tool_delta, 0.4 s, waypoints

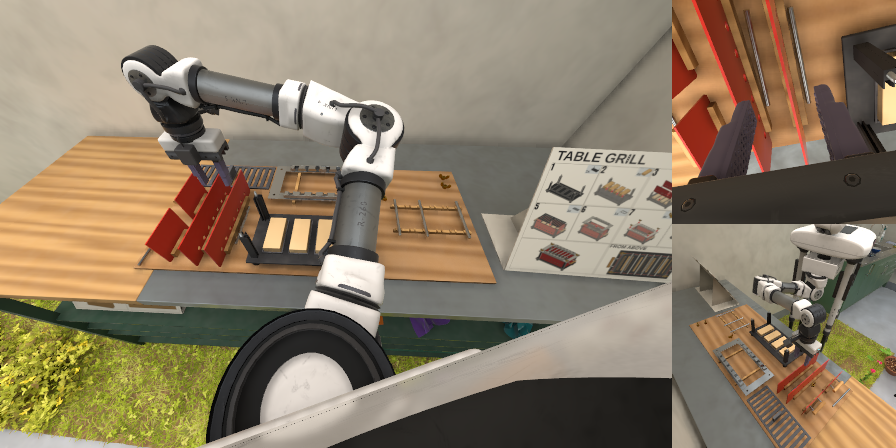R -292 366 413, 0 100 0, 100 0 -4, 46. Base. Head -16 53. Camera 536, 0 80 60, 100 0 0

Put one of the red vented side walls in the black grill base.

R485501584500500500482 E501500
